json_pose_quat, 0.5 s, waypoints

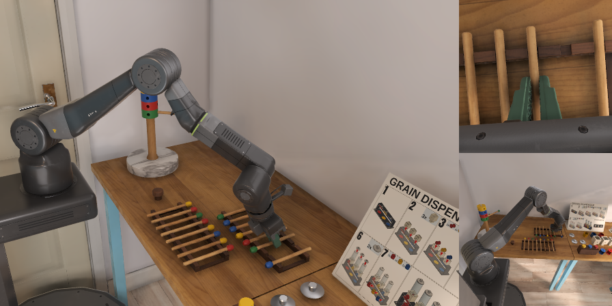R 551 -514 20, 41 0 -91, 0 -100 0, 9. Camera -113 -1326 800, 48 76 -44, 85 -52 2
{"arm": {"position": [0.551, -0.514, 0.020], "rotation": [0.000, -0.978, 0.002, -0.209], "gripper": 0.009}}

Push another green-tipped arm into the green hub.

{"arm": {"position": [0.547, -0.490, 0.054], "rotation": [0.004, -0.978, -0.011, -0.209], "gripper": 0.000}}
